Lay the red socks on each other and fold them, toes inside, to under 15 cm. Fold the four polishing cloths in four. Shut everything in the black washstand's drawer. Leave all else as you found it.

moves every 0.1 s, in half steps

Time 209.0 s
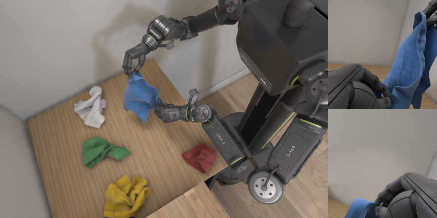C561 R460663372472575440422446468000t514538602i519549606m505548605r489543603l476544592e515692458 L482699358453556569588518545000t514462602i518451606m503455604r489458602l477456592e565682276

R503508503500494496500 L512482466465516516500
R505510504500492496500 L511476463468508509500
R505512504500492494500 L512470460471500503500
R504514506499492493500 L510466459472494499500
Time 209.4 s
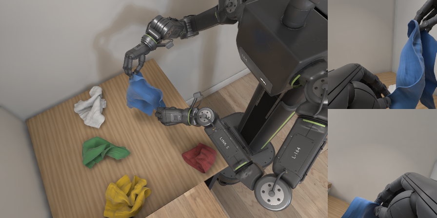C561 R461665372476576439422448465000t514538602i519549606m505548605r489543603l476544592e516691460 L484696352453565560588531535000t514462602i518451606m503455604r489458602l477456592e566675271

R504514506499492493500 L510464459473492497500
R504514506499492493500 L510464459474490496500
R504512506499492493500 L510464459472490495500
R506514507499492493500 L511464457472490495500e494450482
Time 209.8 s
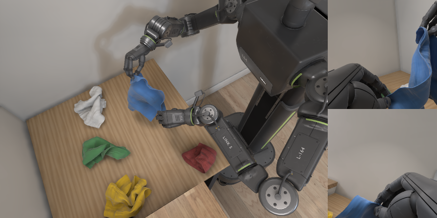C561 R461667373482576438421451462000t514538602i519549606m505548605r489543603l476544592e517691462 L485691345452573548587535534000t514462602i518451606m503455604r489458602l477456592e566668267

R507516505499490493500 L510462461473490497500e490448487
R507520505499490491500 L507456468473490497500e487452488
R507522505499490491500 L504452474475490498500e482454497
R506522507500490494500 L505448478476490496500
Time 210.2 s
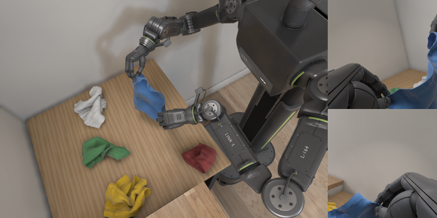C561 R462670374489576436421454459000t514538602i519549606m505548605r489543603l476544592e518690465 L486684339451580534586539534000t514462602i518451606m503455604r489458602l477456592e564660265

R506524507500490494500 L504448480476490496500
R508524508500490494500 L504448480476490496500
R507520505500492494500 L504456484479492498500
R505512504500494496500 L504470491
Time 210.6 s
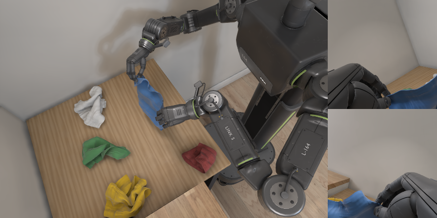C561 R463674375495577436422457454000t514538602i519549606m505548605r489543603l476544592e520690467 L486677335451585521585541533000t514462602i518451606m503455604r489458602l477456592e561654265

R504506502
hold
hold
hold
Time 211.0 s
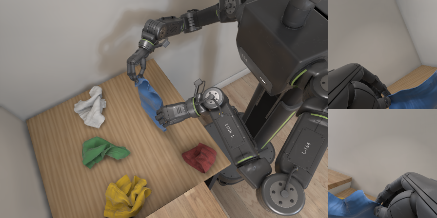C561 R463675375497577436422458453000t514538602i519549606m505548605r489543603l476544592e520690467 L486675335451585518585542533000t514462602i518451606m503455604r489458602l477456592e560652266

hold
hold
hold
hold
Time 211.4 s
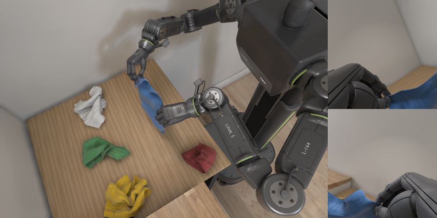C561 R463675375497577436422458453000t514538602i519549606m505548605r489543603l476544592e520690467 L486675335451585518585542533000t514462602i518451606m503455604r489458602l477456592e560652266

hold
hold
hold
hold
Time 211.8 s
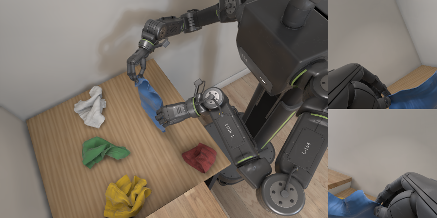C561 R463675375497577436422458453000t514538602i519549606m505548605r489543603l476544592e520690467 L486675335451585518585542533000t514462602i518451606m503455604r489458602l477456592e560652266

hold
hold
hold
hold
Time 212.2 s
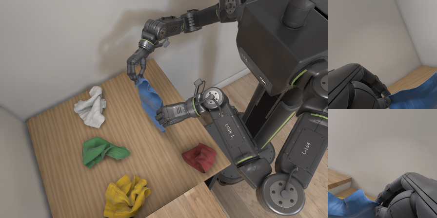C561 R463675375497577436422458453000t514538602i519549606m505548605r489543603l476544592e520690467 L486675335451585518585542533000t514462602i518451606m503455604r489458602l477456592e560652266

hold
hold
R501498503499500497500 L503498499
R500498506500498496500 L503498497
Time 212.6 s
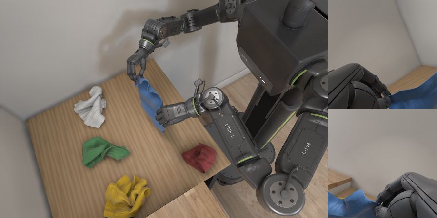C561 R463675375497577436422458453000t514538602i519549606m505548605r489543603l476544592e520690467 L486675335451585518585542533000t514462602i518451606m503455604r489458602l477456592e560652266

R497498507498498495500
R497498507498498495500 L503500497
R497500507499498493500 L503500497
R499500508499496493500 L504500495
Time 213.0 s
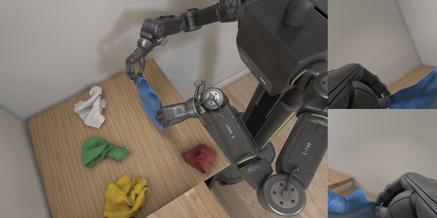C561 R462675377500576435421460453000t514538602i519549606m505548605r489543603l476544592e520689468 L486675334451585518585542533000t514462602i518451606m503455604r489458602l477456592e561652265

R499500508497496492500
R499498508 L506498496
R500498506498498495500
hold
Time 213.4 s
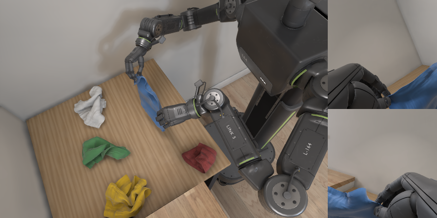C561 R462675378504575434421462452000t514538602i519549606m505548605r489543603l476544592e520688469 L486675333451585518585542533000t514462602i518451606m503455604r489458602l477456592e561652265

hold
hold
hold
hold
R510504506502500501500 L511504505501500498500
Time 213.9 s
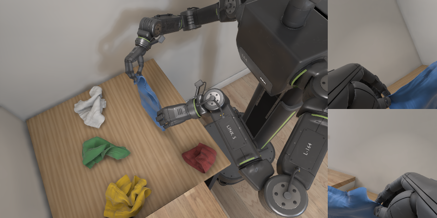C561 R461675378505575434421463452000t514538602i519549606m505548605r489543603l476544592e520688469 L486675333451585518585542533000t514462602i518451606m503455604r489458602l477456592e561652265

R521508513504502500500 L522508509502502494500
R527512518 L531512515503504493500
R533512520505502498500 L534512516504504491500
R533514520505500498500 L535514514504504491500e503498497
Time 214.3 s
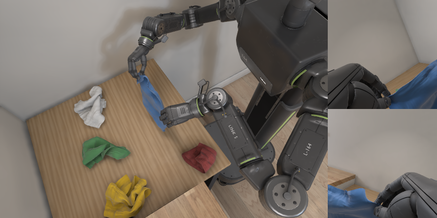C561 R465677380504576435420464452000t514538602i519549606m505548605r489543603l476544592e523687472 L490677335454587520586539532000t514462602i518451606m503455604r489458602l477456592e562653265

R533514520505500498500 L533516514505504489500
R530520517507500494500 L530520512503504488500
R527524513508500490500 L526524511503506486500
R523528512509500489500 L523528512504506484500
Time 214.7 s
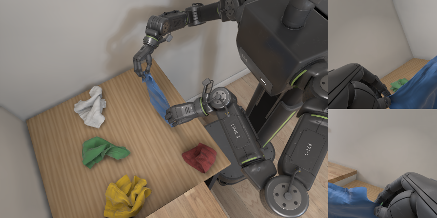C561 R469680383506578438419468451000t514538602i519549606m505548605r489543603l476544592e526687476 L495680338460589522589533531000t514462602i518451606m503455604r489458602l477456592e562653264

R520528510509500489500 L518528508504506484500
R504530502506498490500 L504530500505504487500
R489534491506498492500 L487532490504504491500
R475534483505496493500 L474534485503502493500
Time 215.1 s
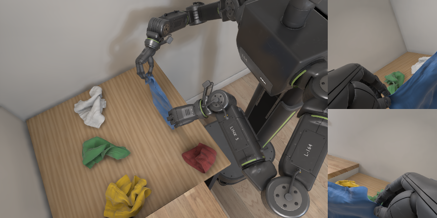C561 R470685384511580441418474449000t514538602i519549606m505548605r489543603l476544592e527687476 L496685338467591526592525529000t514462602i518451606m503455604r489458602l477456592e563654264

R467534480505496493500 L467536480502500494500
R465534479504496495500 L465536479502500494500
R465534479504496495500 L467536480502500494500e498506504
R467534480 L467534480e499504502
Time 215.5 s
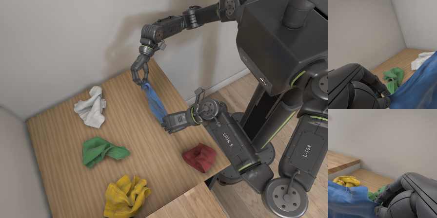C561 R465691381515581443418478447000t514538602i519549606m505548605r489543603l476544592e523688472 L490691335471592527593521529000t514462602i518451606m503455604r489458602l477456592e564656264

R467534480503498497500 L469534481502500496500
R469534481503498499500 L469534481
R469532481504498500500 L469532481
R469532481 L469532481501500498500
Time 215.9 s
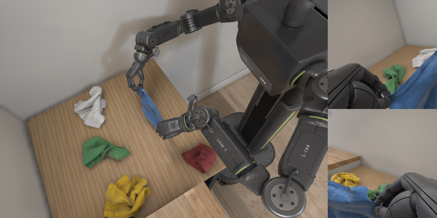C561 R459696378517582445419480445000t514538602i519549606m505548605r489543603l476544592e520690467 L485696332472592527594519529000t514462602i518451606m503455604r489458602l477456592e564657265

R469532481504498500500 L469532481
R469532481 L469534481501500498500
R471534481504498500500 L471534481501500498500
R471532481 L471534481
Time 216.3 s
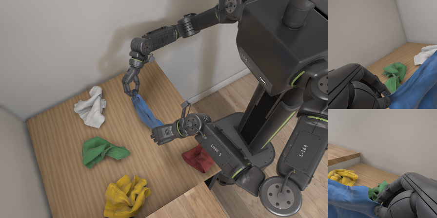C561 R454702375518583447419482444000t514538602i519549606m505548605r489543603l476544592e517691461 L480702329474592528594518529000t514462602i518451606m503455604r489458602l477456592e563659266

R471532481504498502500 L471534481501500498500
R469532481504498502500 L469534481
R467534480 L467534480498498499500
R467536480504498502500 L467534480e484506513
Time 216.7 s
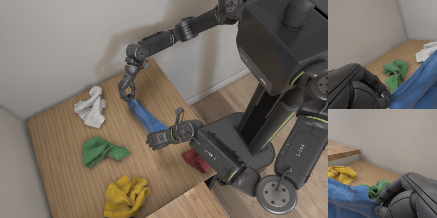C561 R449708372519584449420483443000t514538602i519549606m505548605r489543603l476544592e514692456 L474707326475593528594517529000t514462602i518451606m503455604r489458602l477456592e562662267

R467536480 L466534482496498498500
R467536480503498503500 L467534480
R467534480503498503500 L467534480496500498500
R467534480503498503500 L467536480496500500500
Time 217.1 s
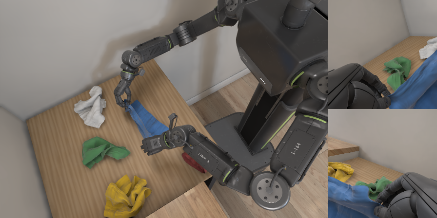C561 R443714369519584450421483441000t514538602i519549606m505548605r489543603l476544592e511693450 L469713323475593526594517529000t514462602i518451606m503455604r489458602l477456592e559663270

R469532481503498503500 L469534481
R477524486 L477524486
hold
hold
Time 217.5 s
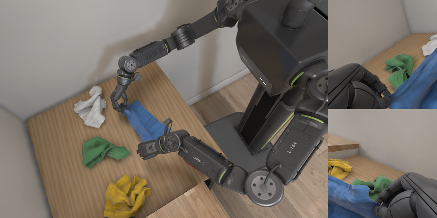C561 R439718366518585451422483440000t514538602i519549606m505548605r489543603l476544592e509693445 L464718320475594525594517529000t514462602i518451606m503455604r489458602l477456592e557664272

hold
hold
hold
R490500502498494504500 L499500508499494502500
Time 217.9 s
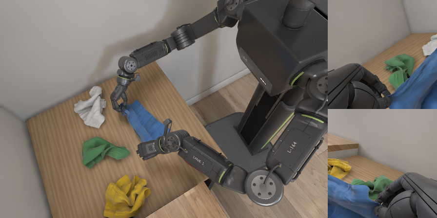C561 R439718366518585451422483441000t514538602i519549606m505548605r489543603l476544592e509693445 L464718320475594525594517529000t514462602i518451606m503455604r489458602l477456592e557664272

R479502504500488506500 L495502517498488504500
R467504506499482508500 L493502523498484506500
R463506506498480510500 L491502527497482507500
R463506506500480511500 L491500527497480507500
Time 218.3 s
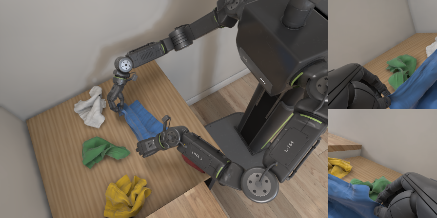C561 R435719367519586452426480436000t514538602i519549606m505548605r489543603l476544592e506690441 L463718323472593523592519534000t514462602i518451606m503455604r489458602l477456592e555667275

R463506506500480511500 L491500527496480509500
R463504506500480511500 L491500527496480509500
R467504506500480511500 L494500526496482509500e478516532
R484504508497484512500 L504502528494486508500
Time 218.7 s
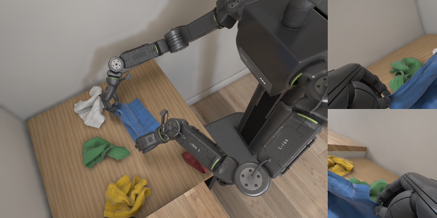C561 R428720368519587454436475427000t514538602i519549606m505548605r489543603l476544592e501686435 L461719327465592517586525544000t514462602i518451606m503455604r489458602l477456592e552671280

R501504513497488514500 L515502526492492510500
R517502518496492516500 L524502525489496511500
R522502520495494517500 L529502525488498513500
R527502520493494517500 L531504526488498512500
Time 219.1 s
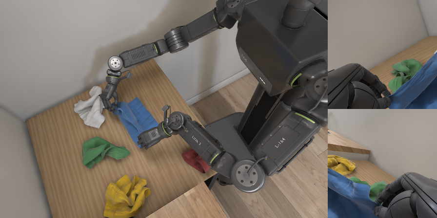C561 R428721371515587453443469424000t514538602i519549606m505548605r489543603l476544592e502687436 L463719331460591511583532546000t514462602i518451606m503455604r489458602l477456592e551673282

R525502519494494515500 L531504526488498512500
R525502519494494515500 L529504525488498512500
R525504519494492515500 L529504525488498512500
R527508520492492514500 L531508526488498512500e498516516
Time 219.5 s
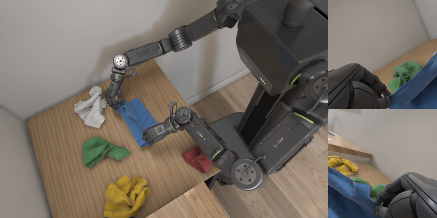C561 R431722373510586451447463424000t514538602i519549606m505548605r489543603l476544592e506691441 L467720334454589505580539545000t514462602i518451606m503455604r489458602l477456592e552677284

R527512520492492514500 L531512526487496510500
R527514520492492514500 L531516526487496510500
R526516521492492514500 L531518526487496510500e505534526
R526516521492492514500 L531520526487496512500e516548528
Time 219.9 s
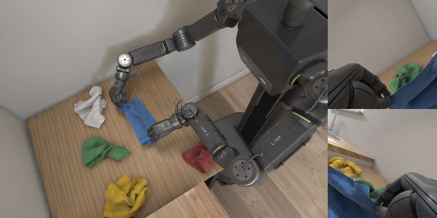C561 R435724377505585447455455423000t514538602i519549606m505548605r489543603l476544592e511694444 L472722339448586497577547543000t514462602i518451606m503455604r489458602l477456592e552680287

R526516521491492516500 L531520526487496512500e537574537
R527516520491492516500 L529520525487496512500e551586545
R527518520492492514500 L529520523487496512500e558586548
R525520519492492514500 L529524523487496512500e554574548
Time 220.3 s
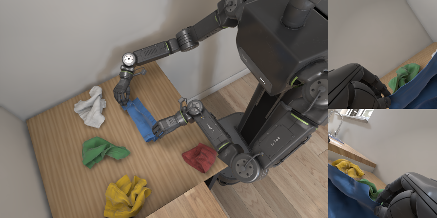C561 R439727380500582443462448424000t514538602i519549606m505548605r489543603l476544592e515697446 L476725343444582490573555541000t514462602i518451606m503455604r489458602l477456592e559692293

R523522518490494513500 L528530522489496511500e548562546
R524528516489494515500 L527534520489496511500e544554544
R524528516489494515500 L527534520491498511500t501486493e543548544
R524530516489494515500 L527534520488498513500e543544544
